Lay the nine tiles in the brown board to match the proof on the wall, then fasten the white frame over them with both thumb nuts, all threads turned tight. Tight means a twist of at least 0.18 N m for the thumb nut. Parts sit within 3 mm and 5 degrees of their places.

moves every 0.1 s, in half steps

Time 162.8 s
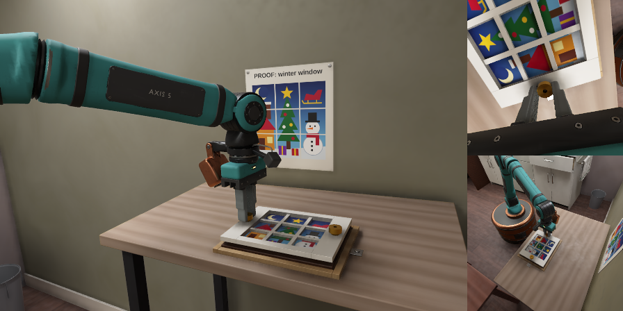C511 R504571423500600500434500425023

R497498500500620500500
R498498499500620500500
R496498498500622500500
R496498499500622500500
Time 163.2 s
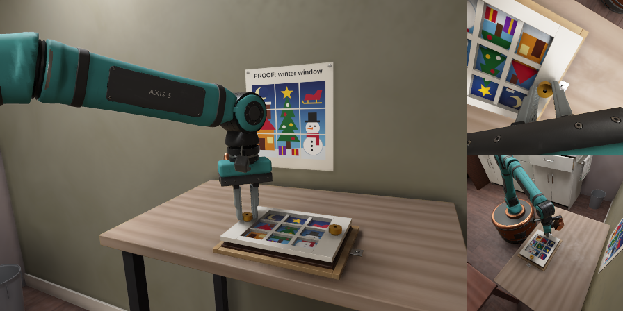C511 R504571423500600500400500495023

R498498498500620500500
R498498498500620500500
R497498499500620500500
R497498499500622500500
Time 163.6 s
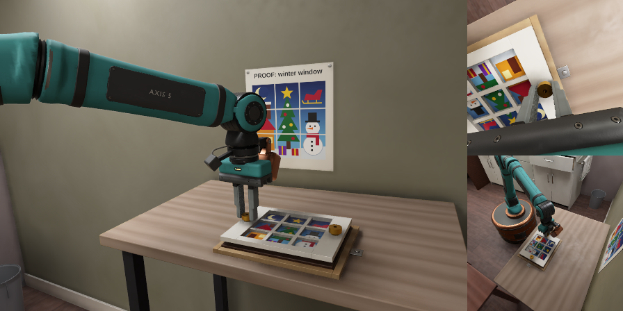C511 R504572423500600500427500568023

R496498498500620500500
R497498498500620500500
R496498498500620500500
R496498499500622500500
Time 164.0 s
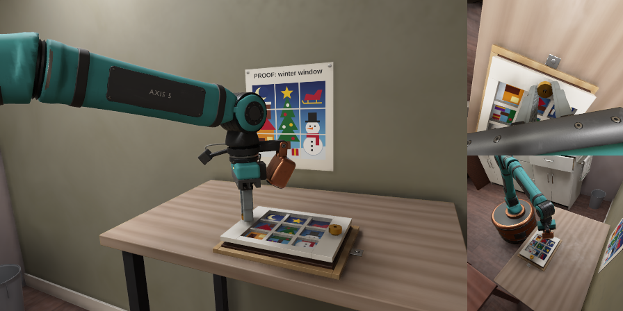C511 R504572423500600500498500600023

R496498500500622500500
R496498499500620500500
R497498499500620500500
R497498499500620500500
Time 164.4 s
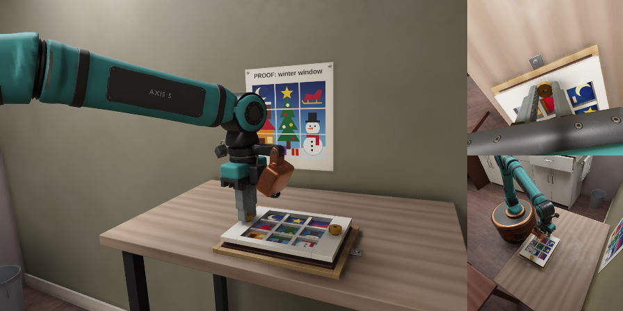C511 R504572423500600500570500571023

R497498500500622500500
R497498501500616500500
R498498499500592500500
R498498500500564500500
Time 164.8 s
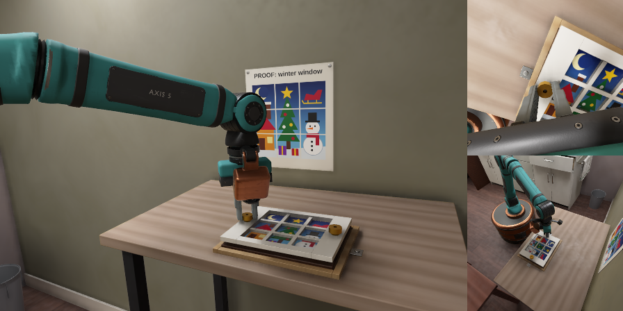C511 R504572423500600500600500506023

R498496500500496500500
hold
R498496500500478500500
hold
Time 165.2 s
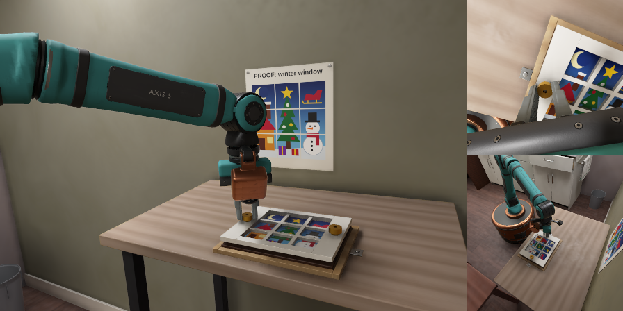C511 R504572423500600500600500507023

hold
R498496500500512500500
R498496498500526500500
R498496498500526500500
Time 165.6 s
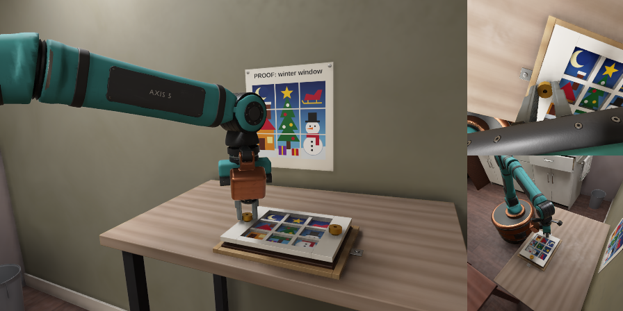C511 R504572423500600500600500501023

hold
hold
hold
hold
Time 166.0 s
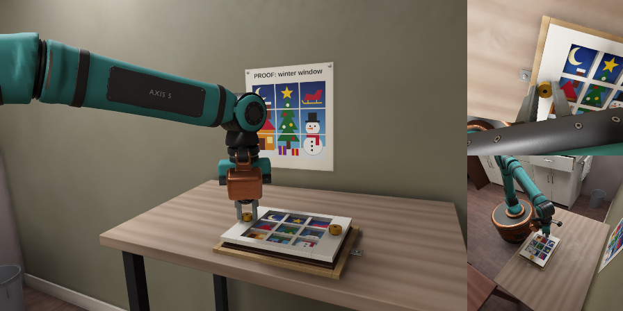C511 R504572423500600500600500495023

hold
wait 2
R498496498500540500500
R498496498500580500500
R498496498500494500500
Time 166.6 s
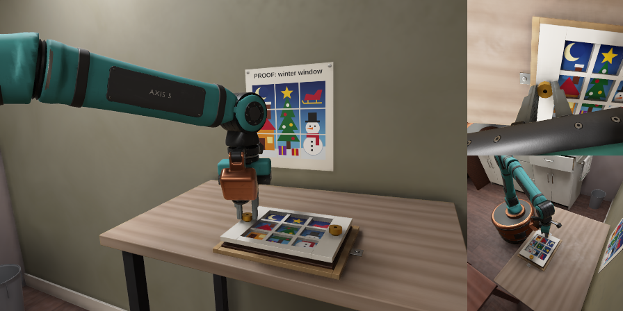C511 R504572423500600500596500473023

hold
hold
hold
hold
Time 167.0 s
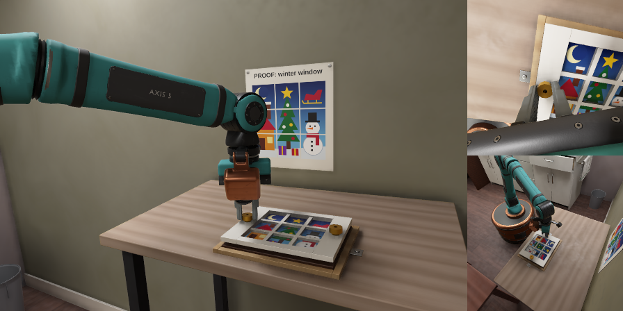C511 R504572423500600500600500490023

R498496500500512500500
R498496500500526500500
R498496500500526500500
hold
